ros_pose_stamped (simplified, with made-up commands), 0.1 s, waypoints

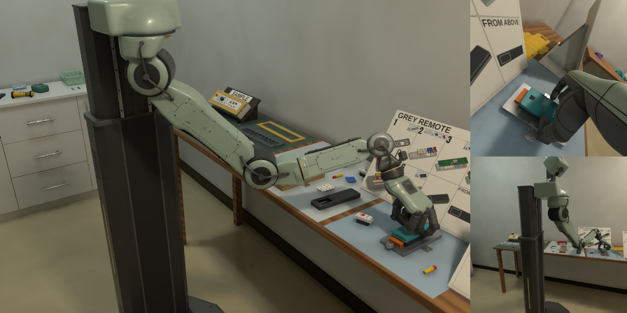R 563 531 34, 0 4 -100, 100 -3 0, 28, tips 23 24 130, 22 88 131, 8 54 76, -13 52 67. Base. Camera 1145 -463 737, -76 51 -40, 57 82 -3
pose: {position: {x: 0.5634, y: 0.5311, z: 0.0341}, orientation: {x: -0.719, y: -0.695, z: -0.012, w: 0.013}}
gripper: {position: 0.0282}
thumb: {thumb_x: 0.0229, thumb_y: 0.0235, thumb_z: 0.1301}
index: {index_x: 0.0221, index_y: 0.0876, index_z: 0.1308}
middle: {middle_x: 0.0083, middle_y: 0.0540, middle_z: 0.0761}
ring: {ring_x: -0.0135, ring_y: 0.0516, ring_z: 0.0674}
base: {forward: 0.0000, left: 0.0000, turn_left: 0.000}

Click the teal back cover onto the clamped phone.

pose: {position: {x: 0.5653, y: 0.5307, z: 0.0310}, orientation: {x: -0.720, y: -0.694, z: -0.008, w: 0.007}}
gripper: {position: 0.0130}
thumb: {thumb_x: 0.0234, thumb_y: 0.0424, thumb_z: 0.1241}
index: {index_x: 0.0250, index_y: 0.0705, index_z: 0.1247}
middle: {middle_x: 0.0083, middle_y: 0.0540, middle_z: 0.0760}
ring: {ring_x: -0.0134, ring_y: 0.0509, ring_z: 0.0673}
base: {forward: 0.0003, left: 0.0000, turn_left: 0.000}
